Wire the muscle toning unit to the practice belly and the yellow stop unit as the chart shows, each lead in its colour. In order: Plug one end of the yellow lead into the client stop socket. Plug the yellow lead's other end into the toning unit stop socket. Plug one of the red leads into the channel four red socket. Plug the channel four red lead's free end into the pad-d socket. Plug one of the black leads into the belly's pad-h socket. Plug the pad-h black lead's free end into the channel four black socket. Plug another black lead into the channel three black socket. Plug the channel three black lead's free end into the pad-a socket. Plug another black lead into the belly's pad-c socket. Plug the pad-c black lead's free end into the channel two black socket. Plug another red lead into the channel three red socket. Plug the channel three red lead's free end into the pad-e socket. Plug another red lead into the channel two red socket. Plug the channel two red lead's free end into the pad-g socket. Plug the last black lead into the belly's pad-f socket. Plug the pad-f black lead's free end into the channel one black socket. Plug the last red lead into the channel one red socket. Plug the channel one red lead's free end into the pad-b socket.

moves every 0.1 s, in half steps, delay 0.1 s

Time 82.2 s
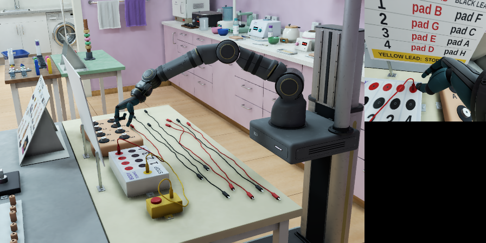C519 R446629621499580440400497497009t513524604i513555605m506536560e548566650

R583486533
R559494524m499500502
R534500511
hold
hold
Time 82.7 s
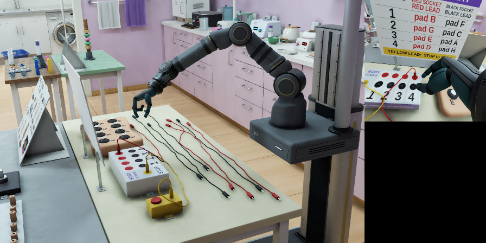C519 R460626627499580440400497497009t513524604i513555605m505536562e557557654

R500500500
hold
hold
B500498500
B501490500
B502480499
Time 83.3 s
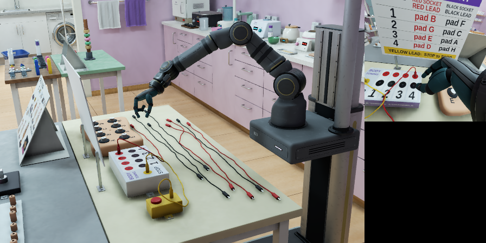C519 R460626628500580440400497497009t513524604i513555605m505536562e557557655

B504468499
B505458499
B506448500
B506440500
B507434499
